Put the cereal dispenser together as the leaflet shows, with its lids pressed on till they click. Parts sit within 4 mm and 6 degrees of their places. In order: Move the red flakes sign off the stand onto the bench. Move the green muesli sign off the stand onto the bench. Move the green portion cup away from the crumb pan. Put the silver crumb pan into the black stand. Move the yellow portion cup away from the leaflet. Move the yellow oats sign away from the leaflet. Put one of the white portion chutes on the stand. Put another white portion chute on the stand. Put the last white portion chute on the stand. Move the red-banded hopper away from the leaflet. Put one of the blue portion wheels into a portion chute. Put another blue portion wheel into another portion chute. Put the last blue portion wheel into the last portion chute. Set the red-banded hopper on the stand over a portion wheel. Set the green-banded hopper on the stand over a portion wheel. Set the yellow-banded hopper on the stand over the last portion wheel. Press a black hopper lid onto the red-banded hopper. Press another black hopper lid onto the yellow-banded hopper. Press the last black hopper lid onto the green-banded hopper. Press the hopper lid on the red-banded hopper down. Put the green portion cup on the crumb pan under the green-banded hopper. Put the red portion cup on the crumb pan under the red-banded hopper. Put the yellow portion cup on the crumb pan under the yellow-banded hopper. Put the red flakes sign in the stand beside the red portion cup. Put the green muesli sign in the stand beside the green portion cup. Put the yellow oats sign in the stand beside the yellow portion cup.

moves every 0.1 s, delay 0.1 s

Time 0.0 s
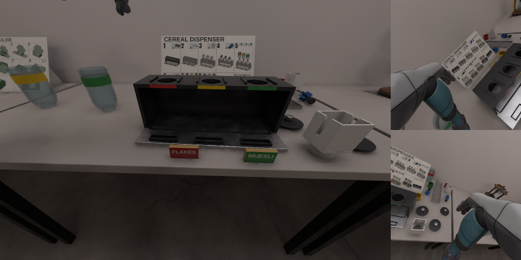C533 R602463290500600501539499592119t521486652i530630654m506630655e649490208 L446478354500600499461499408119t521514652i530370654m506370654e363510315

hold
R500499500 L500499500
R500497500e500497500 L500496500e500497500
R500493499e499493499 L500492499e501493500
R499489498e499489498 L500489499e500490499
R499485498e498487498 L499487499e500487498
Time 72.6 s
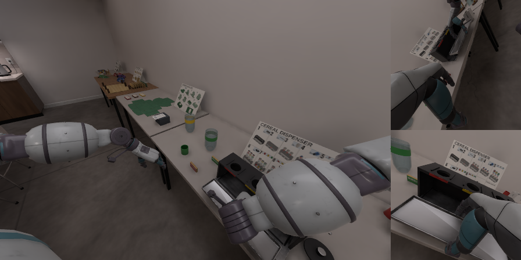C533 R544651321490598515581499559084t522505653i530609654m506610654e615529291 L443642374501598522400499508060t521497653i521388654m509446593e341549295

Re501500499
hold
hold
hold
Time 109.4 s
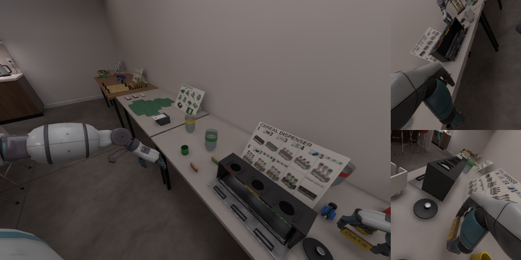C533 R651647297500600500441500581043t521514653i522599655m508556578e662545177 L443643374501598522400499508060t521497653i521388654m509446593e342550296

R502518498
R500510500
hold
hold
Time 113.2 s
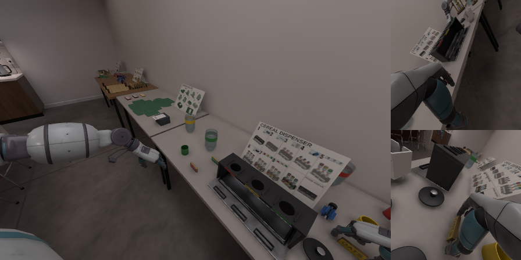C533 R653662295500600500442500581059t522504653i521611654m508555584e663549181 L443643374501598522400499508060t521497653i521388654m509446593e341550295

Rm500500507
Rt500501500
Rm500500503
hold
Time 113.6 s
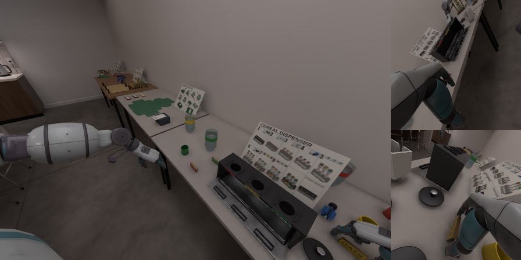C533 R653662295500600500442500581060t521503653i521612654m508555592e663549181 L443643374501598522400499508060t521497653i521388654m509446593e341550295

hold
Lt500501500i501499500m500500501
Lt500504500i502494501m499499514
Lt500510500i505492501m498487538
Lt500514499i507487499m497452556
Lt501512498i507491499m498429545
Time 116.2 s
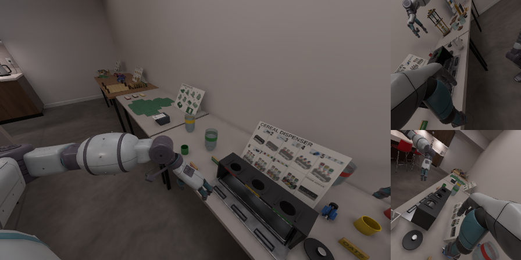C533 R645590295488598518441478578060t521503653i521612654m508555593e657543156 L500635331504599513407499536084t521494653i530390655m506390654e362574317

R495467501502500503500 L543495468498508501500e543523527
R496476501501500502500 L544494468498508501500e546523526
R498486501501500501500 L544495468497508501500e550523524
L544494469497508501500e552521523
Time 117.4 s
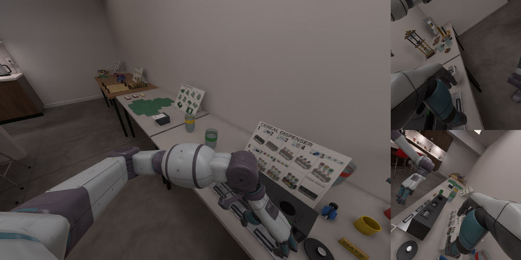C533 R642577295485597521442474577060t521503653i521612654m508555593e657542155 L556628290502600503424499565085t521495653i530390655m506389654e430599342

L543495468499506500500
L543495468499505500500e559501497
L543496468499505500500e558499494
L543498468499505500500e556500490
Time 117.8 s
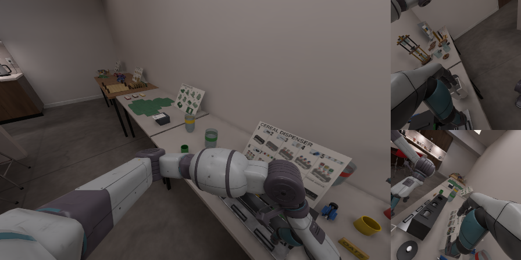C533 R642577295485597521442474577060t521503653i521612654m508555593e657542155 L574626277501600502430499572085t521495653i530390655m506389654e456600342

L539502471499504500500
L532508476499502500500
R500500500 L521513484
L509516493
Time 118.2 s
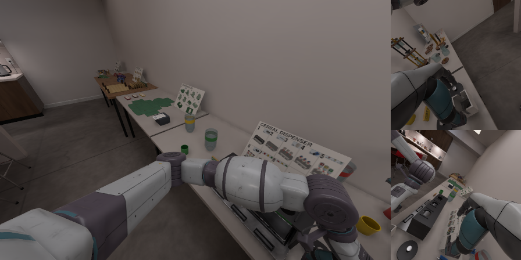C533 R642577295485597521442474577060t521503653i521612654m508555593e656542156 L590629265500600500434500575085t521495653i530390655m506389654e479602337

L501514500500500499500
L499507501
L499502500
hold
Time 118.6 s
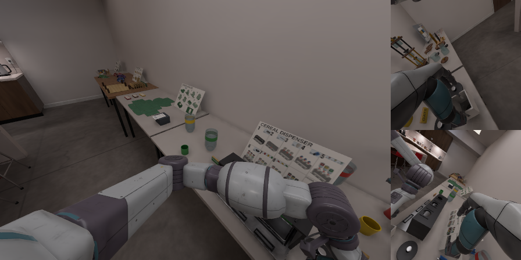C533 R642577295485597521442474577060t521503653i521612654m508555593e657542155 L591633264500600500434500575085t521495653i530390655m506389654e479604335

hold
hold
L500500501
hold
hold
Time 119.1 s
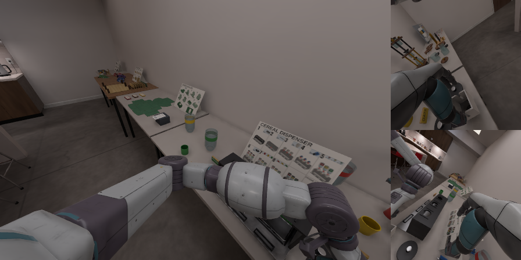C533 R642577295485597521442474577060t521503653i521612654m508555593e657542155 L591633264500600500434500575085t521495653i530390655m506389654e479604336

L499509501
L498518503
L498526503500499500500
L500527502500499500500
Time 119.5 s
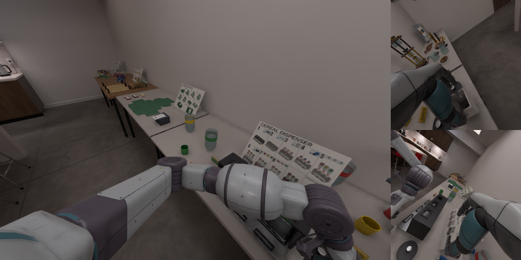C533 R642577295485597521442474577060t521503653i521612654m508555593e657542156 L590638265500600500434500575085t521495653i530390655m506389654e476607335

L500524500
L500517500
L500509500
hold
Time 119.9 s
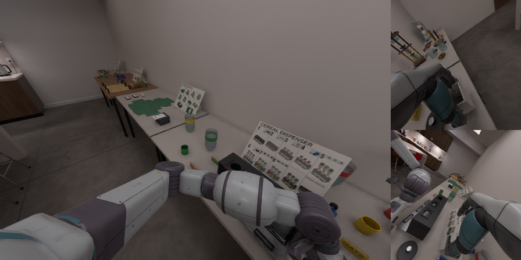C533 R642577295485597521442474577060t521503653i521612654m508555593e656542155 L590647265500600500433500575085t521495653i530390655m506389654e474610333

L500500500
hold
Lt500499500i500502500m500502500
Lt500496500i500505500m500505500
Li500505500
Lt500496500i500505500m500505500
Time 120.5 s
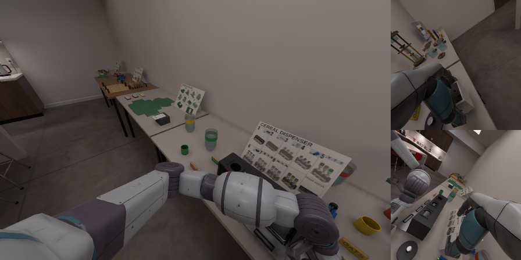C533 R642577295485597521442474577060t521503653i521612654m508555593e657542155 L590647265500600500433500575078t522492653i530394655m506393654e474610333

Lt500496500i500505500m500505500
Lt500496500i500505500m500505500
Lt500496500i500505500m500505500
Lt500496500i500505500m500505500
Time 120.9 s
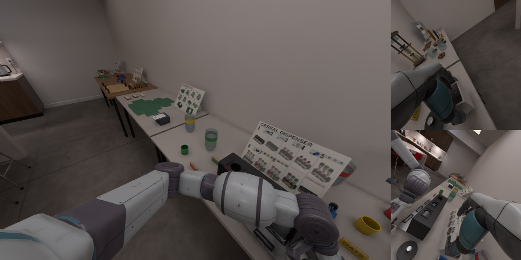C533 R642577295485597521442474577060t521503653i521612654m508555593e657542155 L590647265500600500433500575070t522488653i530399655m506398654e474610333

Lt500496500i500505500m500505500
Lt500496500i500505500m500505500
Lt500497500i500502500m500501500
Lt500490499i500505499m500502499
Lt501482498i500509499m500504499
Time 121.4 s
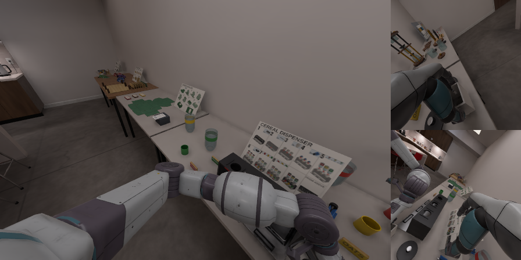C533 R642577295485597521442474577060t521503653i521612654m508555593e657542155 L590647265500600500433500575062t522485653i530403654m506402654e474610333

Lt501481498i500511499m500506499
Lt501480498i500514499m500508499
Li500514498m500509499
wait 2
L500489500
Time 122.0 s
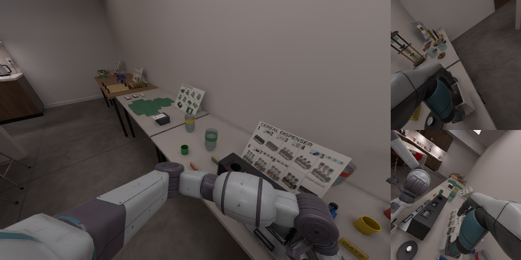C533 R642577295485597521442474577060t521503653i521612654m508555593e657542155 L590647265500600500433500575061t522485653i530404655m506403655e474610333

L499476501
L499462503500497500500
L498454507499492500500
L497451511499487499500
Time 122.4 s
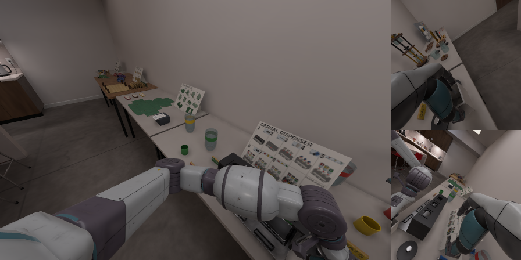C533 R642577295485597521442474577060t521503653i521612654m508555593e656542155 L590635266500600500431500572061t522485653i530404655m506403655e475607335

L496453514499484499500
L495458517499482499500e491483512
L495463519499481498500e489485511
L494470522499481498500
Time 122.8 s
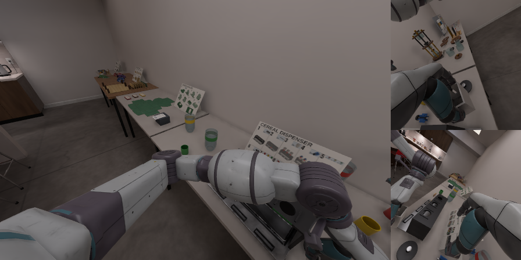C533 R642577296485597521442474577060t521503653i521612654m508555593e657542156 L588617273502600499416503554061t522485653i530404655m506403655e473600340

L493476525499481498500
L492481528500482499500
L492485530500482499500
L492489531500481498500
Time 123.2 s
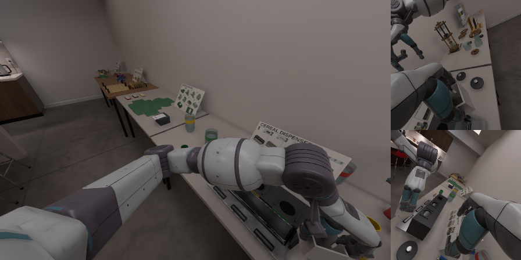C533 R642577295485597521442474577060t521503653i521612654m508555593e657542155 L585607284505600498404505529061t522485653i530404655m506403655e467596343

L492492531500481498500
L492494531500481498500
L491496531501482499500
L491497532501482499500
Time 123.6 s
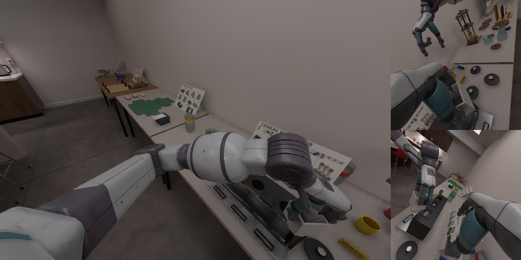C533 R642577295485597521442474577060t521503653i521612654m508555593e657542155 L582603297508600499400508501061t522485653i530404655m506403655e458596344

L492498533501481498500
L491499533501481498500
L491498535501481498500
L490496537501482499500
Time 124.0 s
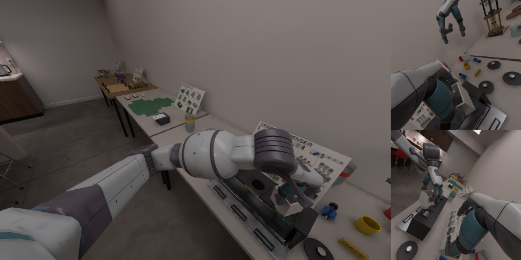C533 R642577295485597521442474577060t521503653i521612654m508555593e657542155 L578603311510599502404510474061t522485653i530404655m506403655e451597344

L490495539501482499500e488495503
L489492542502482499500e488492504
L489491543502483499500e489492504
L488499535502487499500
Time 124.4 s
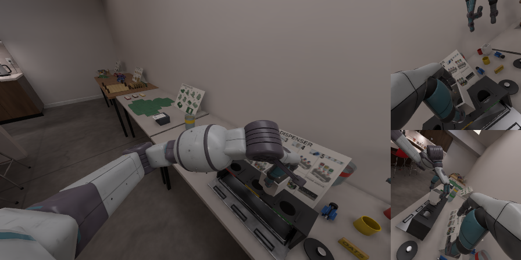C533 R642577295485597521442474577060t521503653i521612654m508555593e657542155 L574600328511599506415512450061t522485653i530404655m506403655e446596345

L488509523501492500500
L491515510
L494516501
L497511497
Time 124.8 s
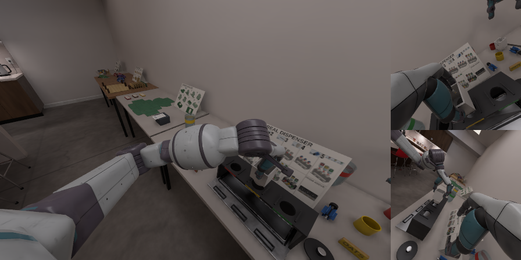C533 R642577295485597521442474577060t521503653i521612654m508555593e657542155 L569605337510599508420513441061t522485653i530404655m506403655e439597344

hold
hold
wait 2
L500500500
hold
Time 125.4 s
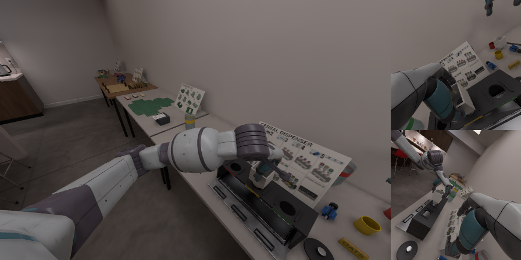C533 R642577295485597521442474577060t521503653i521612654m508555593e657542155 L569606336510599508420513441061t522485653i530404655m506403655e439598344

hold
L503504501501499500500
L504508503501498501500
L503508502
L502504501
L500503500
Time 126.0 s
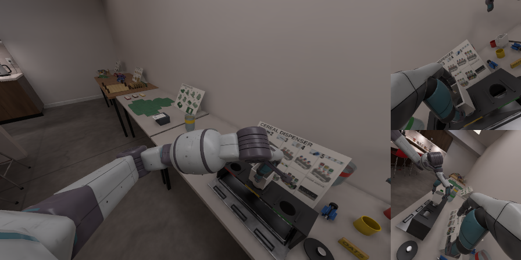C533 R642577295485597521442474577060t521503653i521612654m508555593e656542155 L570608337509599509421513440061t522485653i530404655m506403655e440599343

L499504500
L499503499
L498501498
L498500498
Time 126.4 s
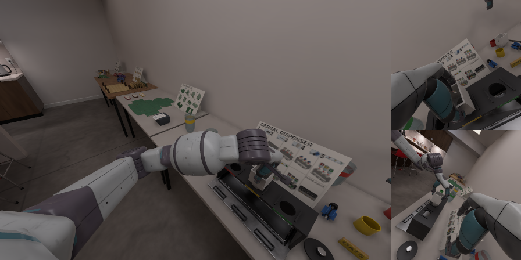C533 R642577295485597521442474577060t521503653i521612654m508555593e657542155 L570610337509599509421513440061t522485653i530404655m506403655e439600343

L497501498
L498502499
L500502500
L502503501498500502500
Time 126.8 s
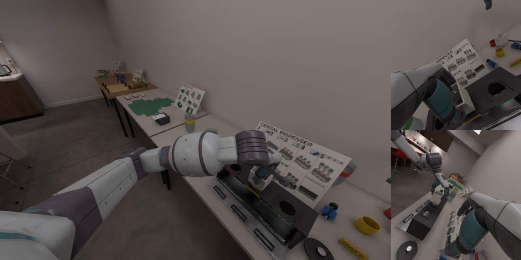C533 R642577295485597521442474577060t521503653i521612654m508555593e656542155 L569610336510599510421513440061t522485653i530404655m506403655e438600343

L504503503496500505500
L507503505495500507500
L507503505495500507500
L505501504497500505500
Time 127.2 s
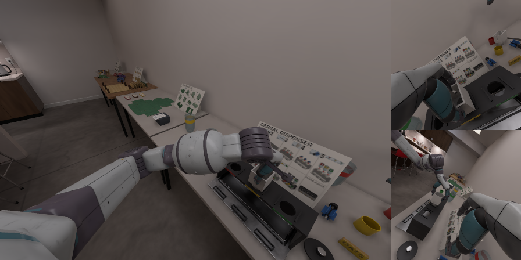C533 R642577295485597521442474577060t521503653i521612654m508555593e657542155 L571611337504600505420507440061t522485653i530404655m506403655e442599343

hold
L500499500
hold
hold
